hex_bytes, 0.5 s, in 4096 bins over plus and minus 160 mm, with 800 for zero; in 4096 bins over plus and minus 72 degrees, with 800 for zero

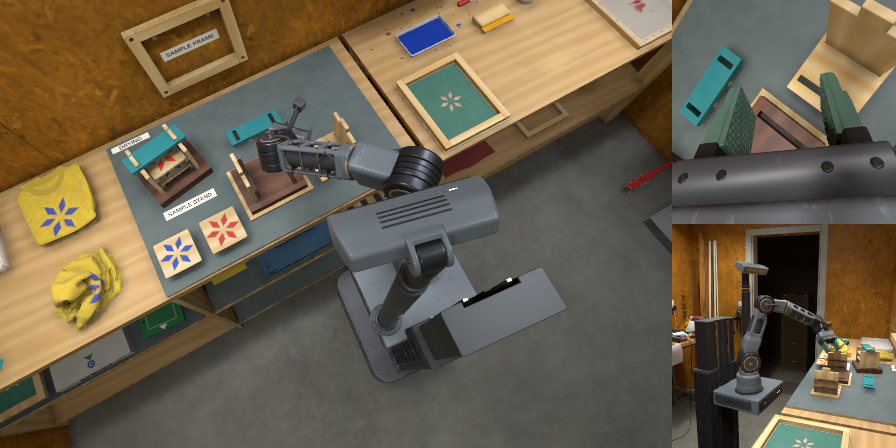R -139 943 610, 17 65 74, 96 7 -28, 58. Base. Camera 1168, -3 94 34, 100 3 0

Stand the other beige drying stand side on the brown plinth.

A3CC10B5F4F385CA46625800800800
